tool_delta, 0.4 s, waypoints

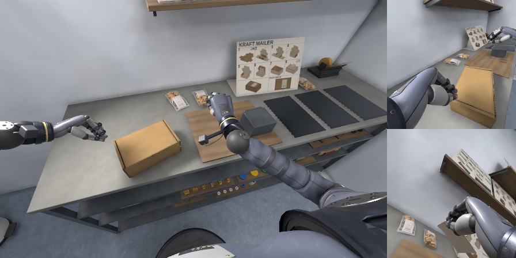R 64 403 473, -22 57 79, -14 -82 56, 0, tips 15 41 124, 21 53 125, 4 51 125, -12 48 122, -28 50 109. L -331 441 333, 56 83 2, -27 20 -94, 0, tips 15 -39 125, 21 -50 126, 4 -51 126, -12 -51 122, -27 -53 109. Base. Head -16 50. Camera 1421, 0 77 64, 100 0 0

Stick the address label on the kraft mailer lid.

R538495494501532484500t501512495i500493497m500498499r500499499l500500500 L509490511502490506500t500494498i499502499m500501499r500500500l500500500 B500500500 E500500
